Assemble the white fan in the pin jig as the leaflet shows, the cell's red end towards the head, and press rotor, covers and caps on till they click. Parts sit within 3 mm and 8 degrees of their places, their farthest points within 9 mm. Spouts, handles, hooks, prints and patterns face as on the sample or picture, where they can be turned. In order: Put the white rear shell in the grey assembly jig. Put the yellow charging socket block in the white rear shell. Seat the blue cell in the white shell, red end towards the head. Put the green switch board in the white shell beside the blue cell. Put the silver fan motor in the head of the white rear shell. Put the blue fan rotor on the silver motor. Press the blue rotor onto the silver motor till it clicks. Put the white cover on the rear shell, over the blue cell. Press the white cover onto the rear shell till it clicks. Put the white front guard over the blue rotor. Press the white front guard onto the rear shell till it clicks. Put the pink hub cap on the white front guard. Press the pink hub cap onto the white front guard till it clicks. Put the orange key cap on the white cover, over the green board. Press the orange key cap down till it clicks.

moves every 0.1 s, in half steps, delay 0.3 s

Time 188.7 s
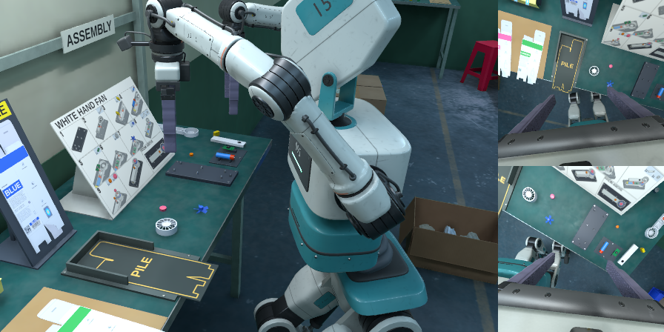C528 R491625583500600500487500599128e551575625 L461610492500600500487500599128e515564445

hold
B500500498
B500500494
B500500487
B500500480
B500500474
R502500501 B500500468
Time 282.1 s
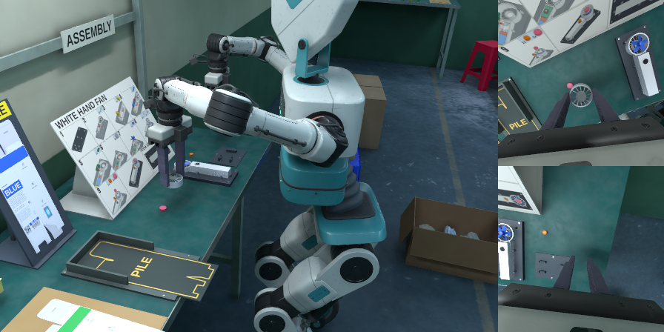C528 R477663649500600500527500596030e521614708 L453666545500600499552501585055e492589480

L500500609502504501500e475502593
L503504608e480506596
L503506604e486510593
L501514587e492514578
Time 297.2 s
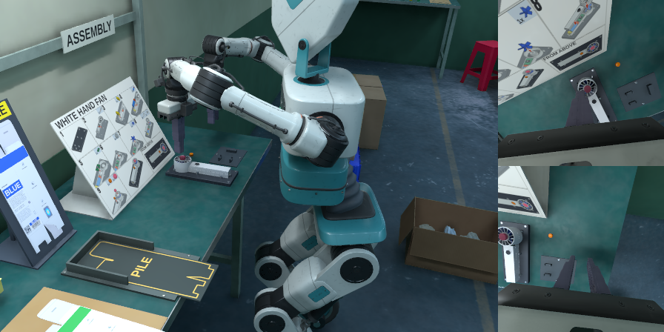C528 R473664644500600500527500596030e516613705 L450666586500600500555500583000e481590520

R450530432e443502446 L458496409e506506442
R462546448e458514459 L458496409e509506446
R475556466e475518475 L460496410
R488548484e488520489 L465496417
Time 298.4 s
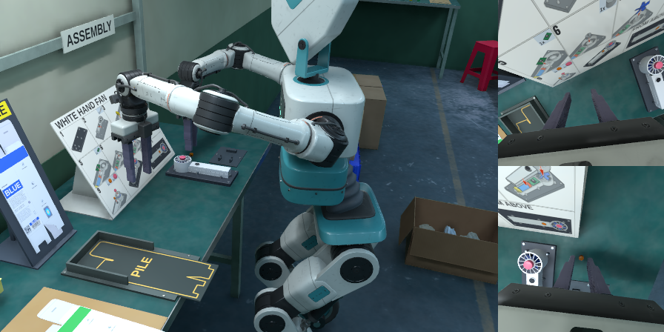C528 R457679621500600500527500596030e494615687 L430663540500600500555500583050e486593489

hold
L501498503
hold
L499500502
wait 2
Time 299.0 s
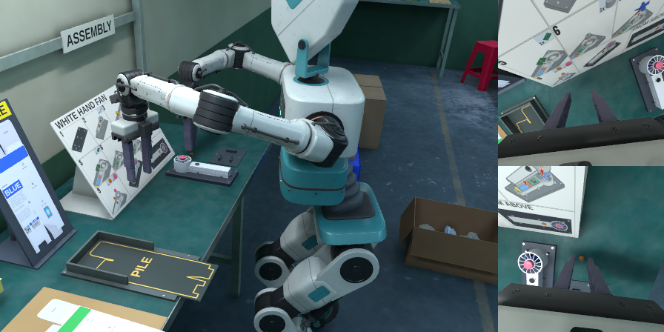C528 R457679621500600500527500596030e494615687 L430663540500600500555500583050e486593489

R502508501
R502516501
R502524501
R502526501
R499522502
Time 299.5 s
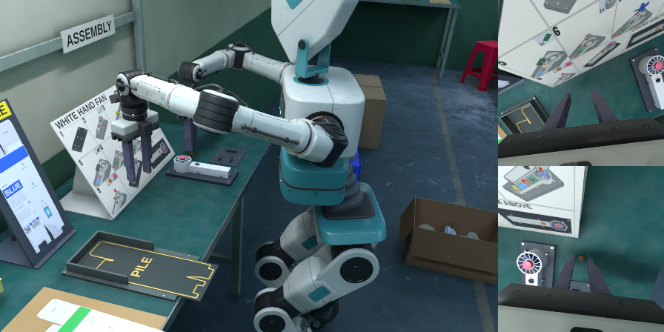C528 R457680622500600500527500596030e494616687 L430663540500600500555500583050e486593490

R500518500
R500510500
hold
hold
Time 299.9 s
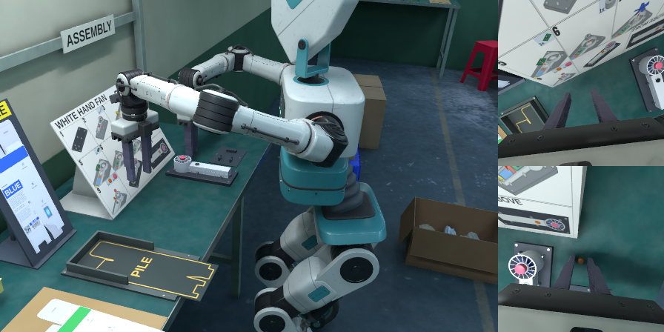C528 R457685622500600500527500596030e494618687 L430663540500600500555500583050e486593490

R500500500500500500479
hold
hold
hold
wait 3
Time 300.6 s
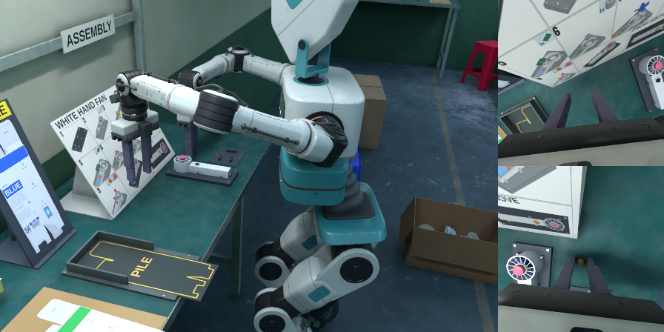C528 R457686622500600500527500596022e494619687 L430663540500600500555500583050e486593490

hold
R500484500
R501466498
R504440488
R505422473
R513432441
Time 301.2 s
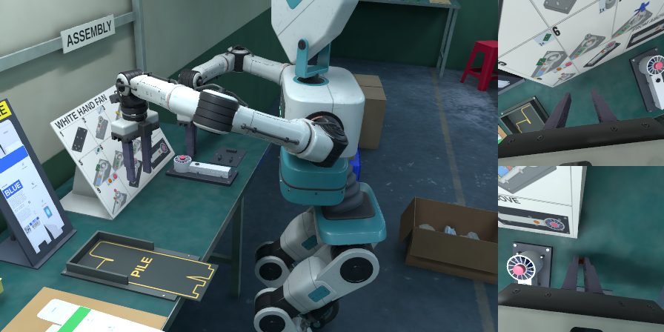C528 R457685622500600500527500596013e494618687 L430663540500600500555500583050e486593490

R521454414e463464437
R525478400
R524498397
R520514413498500499500
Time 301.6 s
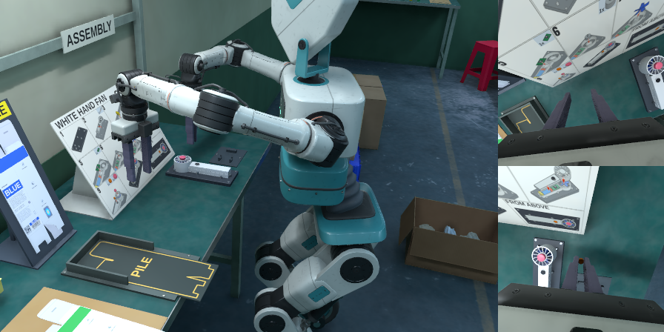C528 R459671615499600500527500596013e491612682 L430663540500600500555500583050e486593490

R515522435
R507526465
R503524490
R502514501
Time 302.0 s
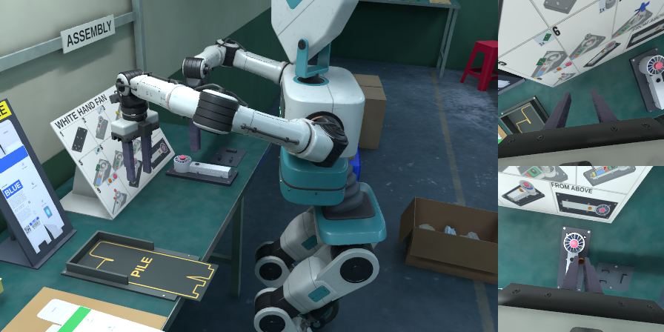C528 R464669594500600501527499596013e483608666 L430663540500600500555500583050e485593490

hold
hold
R500506500
R500512500
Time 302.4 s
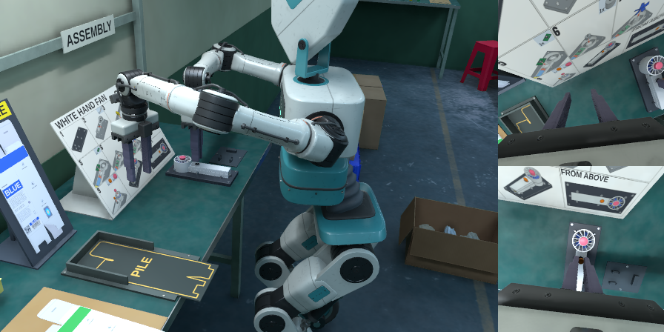C528 R465674589500600500527500596013e481610663 L430663540500600500555500583050e486593490

R501514498
R501512498
R500508500
hold
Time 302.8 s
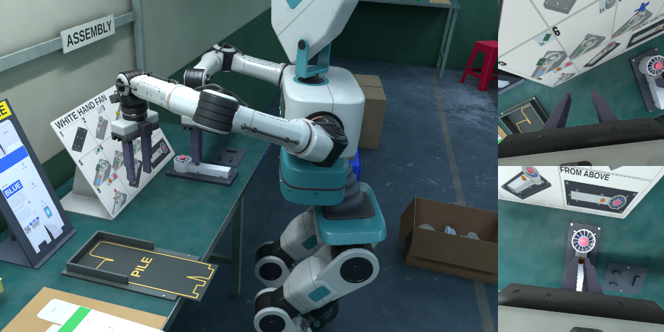C528 R465675589500600500527500596013e481611663 L430663540500600500555500583050e486593490

hold
hold
R500500500500500500510
R500500500500500500507
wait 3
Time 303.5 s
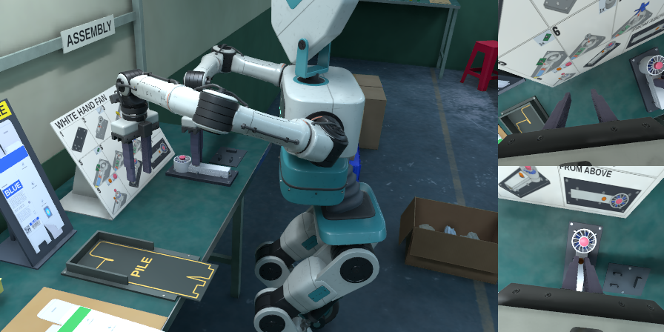C528 R465677589500600500527500596013e481612663 L430663540500600500555500583050e486593490

hold
R500496500
R500492500
R500488500
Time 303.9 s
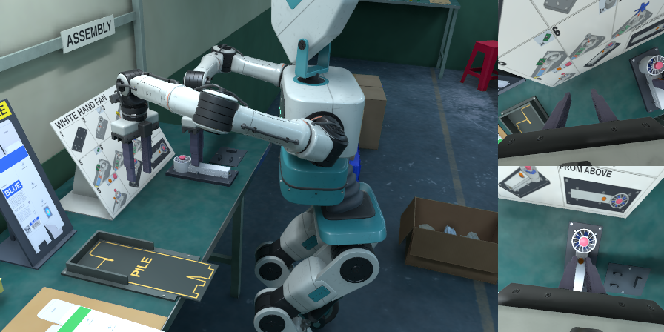C528 R465677589500600500527500596020e481612663 L430663540500600500555500583050e486593490

R500488500
R500492500
hold
hold
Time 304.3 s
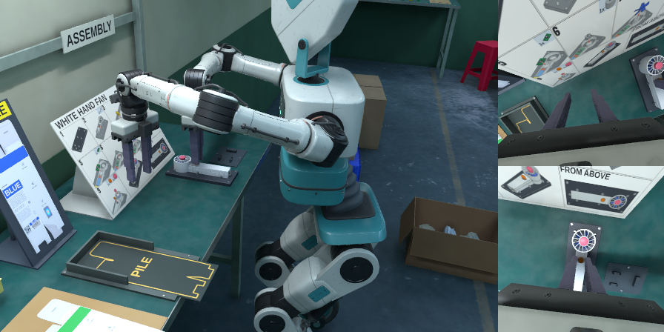C528 R465675589500600500527500596020e481611663 L430663540500600500555500583050e486593490

R500500500500500500480
hold
hold
hold
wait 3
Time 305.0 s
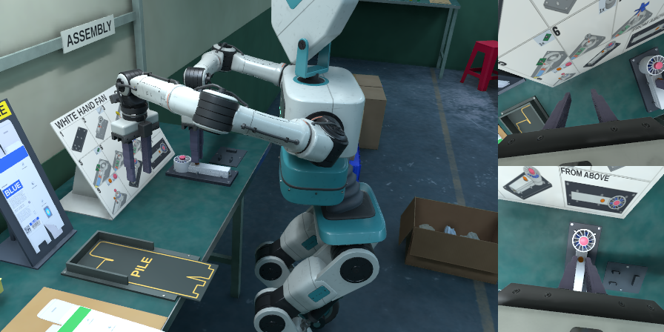C528 R465674589500600500527500596012e481611663 L430663540500600500555500583050e486593490

R500506500
R500512500
R500518500
R500522500
R500530500
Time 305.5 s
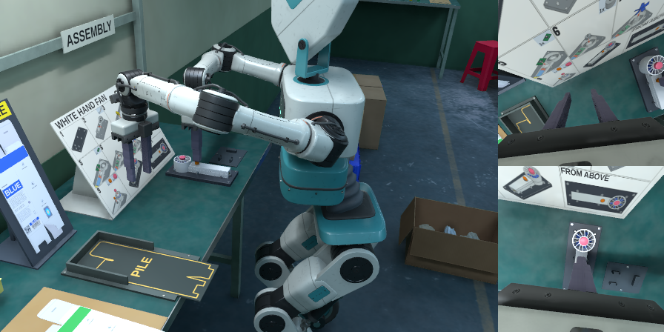C528 R465675589500600500527500596000e481611663 L430663540500600500555500583050e486593490

R500538500
hold
hold
R500524500
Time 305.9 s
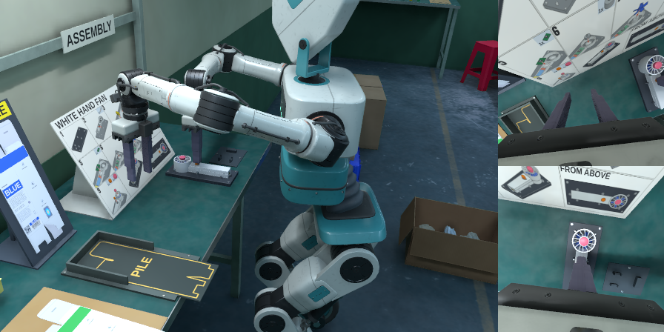C528 R465676589499600500527501596000e481612663 L430662540500600500555500583050e485593490

R500506500
R500470500e504476497
R502428501
R513400498
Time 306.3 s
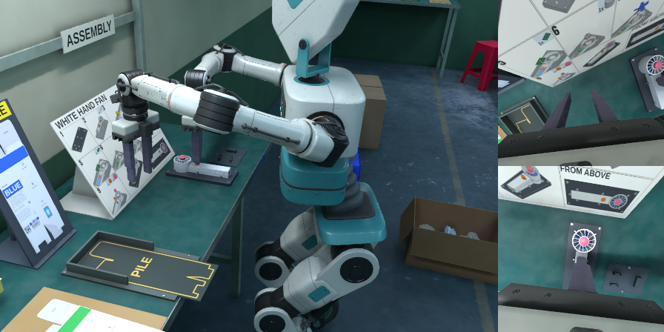C528 R465676589500600500527500596000e481612663 L430663540500600500555500583050e485593489

R524400493500500500540
R546418486500500500540
R562442481500500500540
R555466486500500500540
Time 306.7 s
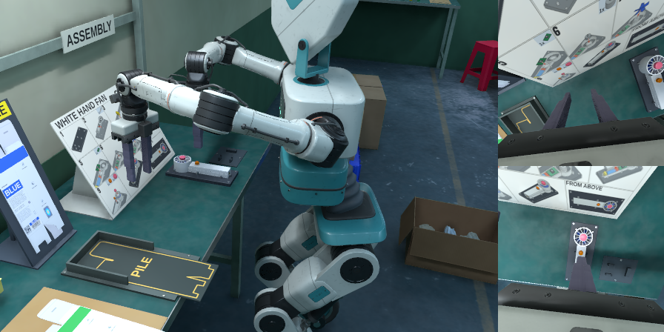C528 R467660589500600500527500596000e483604662 L430663540500600500555500583050e486593490

R536484492501500498540
R516494495501500498532
R505500498
hold
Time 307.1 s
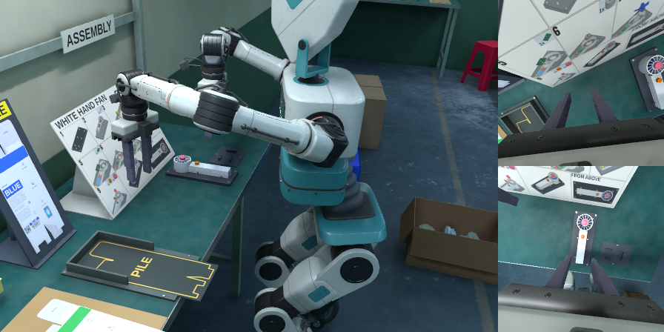C528 R478648586499600500527500596059e484596660 L430663540500600500555500583050e486593490

hold
hold
hold
hold
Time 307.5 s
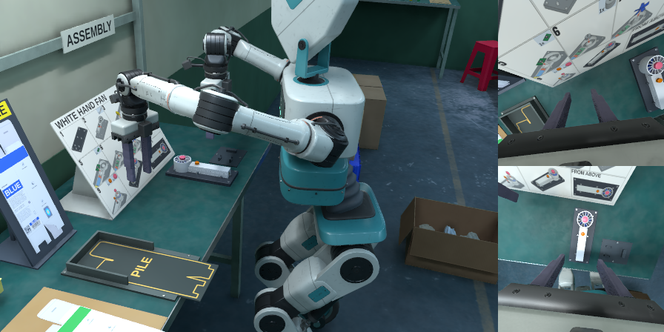C528 R480648585500600500527500596080e484596659 L430663540500600500555500583050e486593490

hold
hold
hold
hold
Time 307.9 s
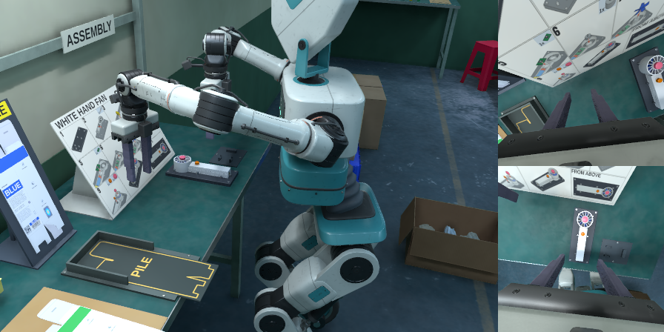C528 R480648585500600500527500596080e484596659 L430663540500600500555500583050e486593490

hold
hold
hold
hold
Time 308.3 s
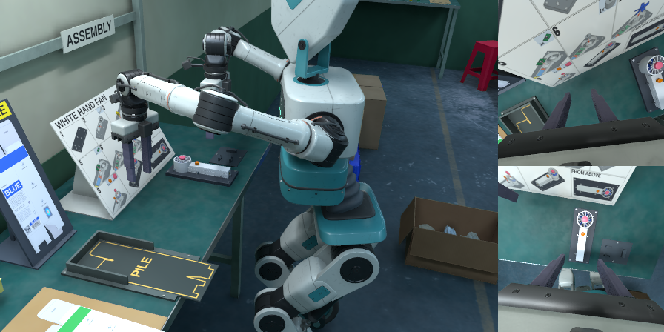C528 R480648585500600500527500596080e484596659 L430663540500600500555500583050e486593490

done
